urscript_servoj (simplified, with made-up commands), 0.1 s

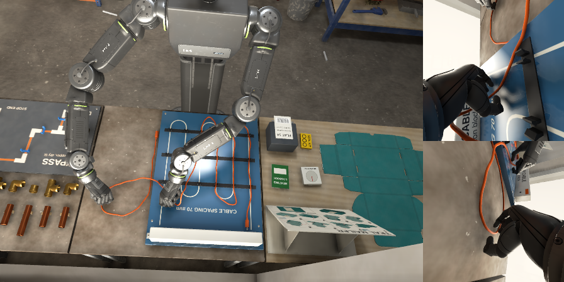R joints 54 45 -80 47 137 -31 -124, 630 -361 4, 52 -16 -84, 29 96 0, 12, tips 14 22 91, 15 57 91, 5 36 63, -8 34 55, -18 33 50. L joints 59 -3 -90 51 19 -44 24, 622 -81 22, 38 32 -87, -65 76 0, 13, tips 14 -22 91, 14 -57 91, 5 -36 63, -9 -34 56, -18 -33 49. Torso joints 782. Base. Camera 914 -16 1137, -46 6 -89, -4 100 9
right: servoj([0.9349, 0.7859, -1.3905, 0.8234, 2.3961, -0.5441, -2.1603])
right: rq_move(216)
right: set_thumb([0.014, 0.022, 0.091])
right: set_index([0.015, 0.057, 0.091])
right: set_middle([0.005, 0.036, 0.063])
right: set_ring([-0.008, 0.034, 0.055])
right: set_little([-0.018, 0.033, 0.050])
left: servoj([1.0221, -0.0583, -1.5660, 0.8829, 0.3284, -0.7606, 0.4116])
left: rq_move(215)
left: set_thumb([0.014, -0.022, 0.091])
left: set_index([0.014, -0.057, 0.091])
left: set_middle([0.005, -0.036, 0.063])
left: set_ring([-0.009, -0.034, 0.056])
left: set_little([-0.018, -0.033, 0.049])
set_torso([0.782])
set_base([0.000, 0.000, 0.0000])

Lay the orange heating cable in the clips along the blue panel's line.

right: servoj([0.9269, 0.7688, -1.3805, 0.7942, 2.4034, -0.5511, -2.1808])
right: set_index([0.014, 0.057, 0.092])
left: servoj([1.0158, -0.0590, -1.5672, 0.8759, 0.3228, -0.7530, 0.4137])
left: rq_move(213)
left: set_thumb([0.015, -0.021, 0.090])
left: set_index([0.014, -0.058, 0.092])
set_base([0.000, 0.000, -0.0001])
